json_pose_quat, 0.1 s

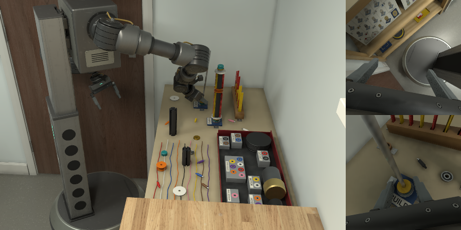R 596 -69 806, 70 15 -69, 21 -98 0, 44. L 134 105 807, 30 -34 -89, -95 -18 -25, 110. Base. Camera -273 -1612 1814, 35 77 -53, 91 -41 1
{"right": {"position": [0.596, -0.069, 0.806], "rotation": [0.042, -0.915, -0.099, -0.389], "gripper": 0.044}, "left": {"position": [0.134, 0.105, 0.807], "rotation": [0.032, 0.732, -0.639, 0.233], "gripper": 0.110}, "base": [0.000, 0.000, 0.000]}

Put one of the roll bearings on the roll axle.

{"right": {"position": [0.578, -0.075, 0.813], "rotation": [0.041, -0.915, -0.097, -0.389]}}
